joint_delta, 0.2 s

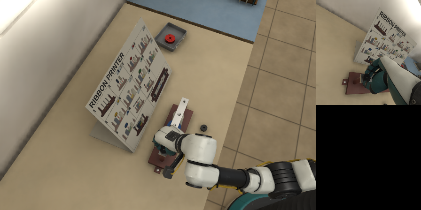R joints 54 -7 69 -31 -91 40, 656 -240 128, 0 0 -100, 72 -69 0, 18, tips 12 30 124, 21 63 125, 4 62 125, -12 58 122, -28 61 109. Torso joints 300. Base. Camera 705 56 977, -2 -48 -88, -100 -3 5

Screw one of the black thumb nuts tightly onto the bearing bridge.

R502500496498500505486t503507498i499496499m501498499r500500500l500500500 B500500500
